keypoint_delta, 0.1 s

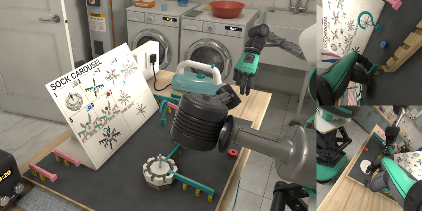R 337 514 963, -1 100 -1, -49 -1 -87, 20, tips 15 30 123, 23 65 125, 6 65 125, -10 41 65, -21 40 59. L 74 596 740, -29 88 -38, 84 5 -53, 5, tips 14 -36 124, 24 -56 126, 7 -57 125, -10 -43 56, -22 -42 50. Base. Camera 648, 0 52 86, 100 0 0

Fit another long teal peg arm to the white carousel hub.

R500500500502500505498500497t500497501i500502500m500502500r500500501l500500500 L501498500504501498496501503t500501500i500498500m500497500r500500500l500500500 B500500500
